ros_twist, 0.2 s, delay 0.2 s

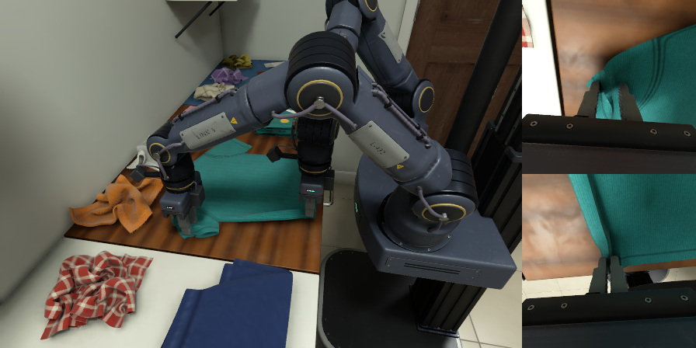R 299 171 830, 0 0 -100, 0 -100 0, 4. L 569 254 815, 0 0 -100, 0 -100 0, 26. Base. Camera 286 719 1349, 18 -78 -61, -98 -21 -3

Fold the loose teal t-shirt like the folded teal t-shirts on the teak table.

right_twist: {linear: {x: 0.000, y: 0.000, z: 0.000}, angular: {x: 0.00, y: 0.00, z: 0.00}}
right_gripper: {position: 0.000}
left_twist: {linear: {x: 0.002, y: -0.012, z: 0.000}, angular: {x: 0.01, y: 0.00, z: 0.00}}
left_gripper: {position: 0.014}
cmd_vel: {linear: {x: 0.000, y: 0.000}, angular: {z: 0.00}}
